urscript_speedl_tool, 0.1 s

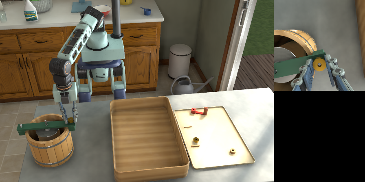R -303 874 930, 0 100 0, 99 0 17, 27. Base. Camera 1092, 0 61 79, 100 0 0

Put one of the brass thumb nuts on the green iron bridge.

speedl(in_tool([0.000, 0.000, 0.000, 0.00, 0.00, 0.00]), a=5)
rq_move(255)
set_base([0.000, 0.000, 0.00])
